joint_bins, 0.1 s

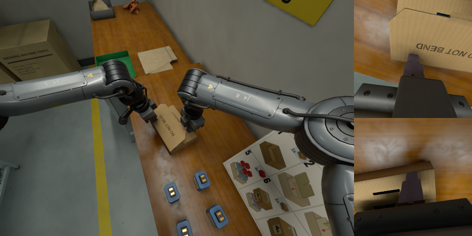R joints 105 1 -115 72 -70 22 32, 546 1 936, 0 0 -100, -76 -64 -1, 0. L joints 105 37 -110 96 -63 8 100, 563 169 953, 17 -19 -97, -76 -65 -1, 0. Torso joints 376. Base. Head 9 57. Camera 231 11 1497, 54 8 -83, 15 -99 0

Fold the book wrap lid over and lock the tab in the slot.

128 128 128 128 128 128 127 0 126 128 128 128 129 127 128 0 128 128 128 128 128 128
